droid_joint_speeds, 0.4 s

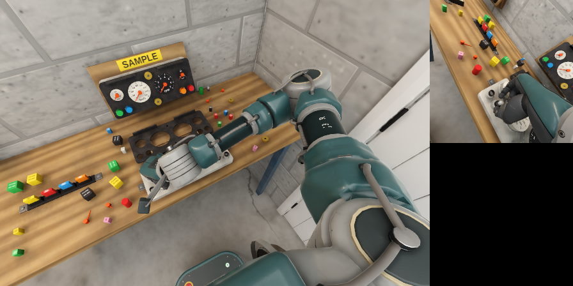R joints 75 38 -104 130 30 -66 72, 397 21 52, 0 0 -100, 83 56 0, 11, tips 15 29 124, 15 65 125, 7 44 70, -10 40 62, -21 39 57. Torso joints 738. Base. Camera 118 -34 599, 52 -24 -82, -43 -90 0

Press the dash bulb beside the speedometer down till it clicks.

[0.01, 0.00, 0.00, 0.01, 0.01, 0.00, 0.00, 0.88, 0.000, 0.000, 0.000, 0.000, 0.000, 0.000, -0.002, 0.001, 0.006, 0.001, 0.000, 0.005, -0.001, 0.000, 0.003, 0.000, 0.000, 0.000, 0.000]
